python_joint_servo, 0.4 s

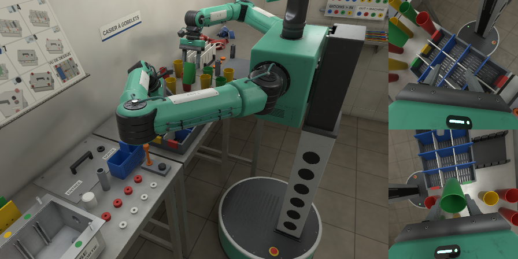R joints 97 36 -85 113 -76 78 -16, 502 -47 1070, -2 32 -95, 100 5 0, 57. L joints 99 58 -102 114 -55 71 -104, 467 185 1004, -29 -49 -83, -51 81 -29, 64. Torso joints 624. Base. Camera -105 993 1618, 40 -68 -61, -88 -48 -4
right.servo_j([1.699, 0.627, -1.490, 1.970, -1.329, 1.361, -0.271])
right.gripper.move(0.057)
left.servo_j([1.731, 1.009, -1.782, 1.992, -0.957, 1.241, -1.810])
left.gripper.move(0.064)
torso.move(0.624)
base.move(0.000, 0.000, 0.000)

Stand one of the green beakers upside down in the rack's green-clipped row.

right.servo_j([1.561, 0.736, -1.382, 2.004, -1.272, 1.145, -0.378])
right.gripper.move(0.050)
left.servo_j([1.660, 1.038, -1.724, 1.952, -0.750, 1.155, -1.757])
